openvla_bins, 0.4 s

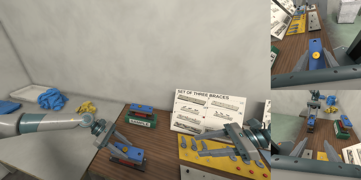R 282 244 469, -79 39 47, 27 -47 84, 67. L -41 310 547, 77 63 10, -28 48 -83, 55. Base. Camera 639, 0 -87 -49

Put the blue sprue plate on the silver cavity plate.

128 128 128 128 128 128 133 128 134 132 128 128 128 90 128 128 128
